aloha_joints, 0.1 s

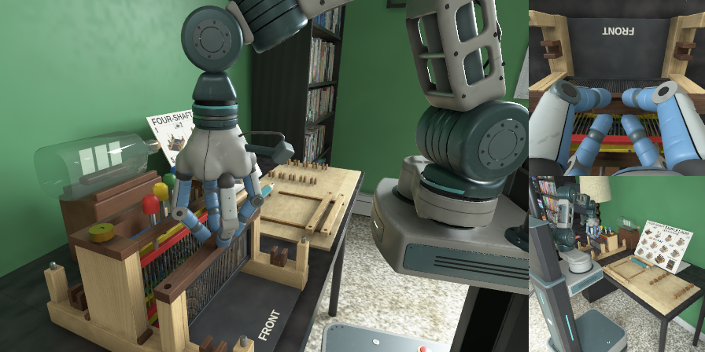R joints -84 62 18 104 3 58 -16, 430 302 158, 1 -2 -100, 80 59 0, 25, tips 0 -23 157, 22 0 157, 0 21 157, -21 0 157. Torso joints 509. Base. Camera 268 679 388, 23 -92 -33, -97 -25 2
[-1.473, 1.077, 0.314, 1.808, 0.050, 1.016, -0.283, 0.16, 0.000, -0.023, 0.157, 0.022, 0.000, 0.157, 0.000, 0.021, 0.157, -0.021, 0.000, 0.157, 0.509, 0.000, 0.000, 0.000]

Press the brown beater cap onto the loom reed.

[-1.473, 1.079, 0.317, 1.814, 0.049, 1.005, -0.284, 0.06, 0.000, 0.011, 0.134, -0.025, 0.000, 0.117, 0.000, -0.026, 0.116, 0.026, 0.000, 0.117, 0.509, 0.000, 0.000, 0.000]
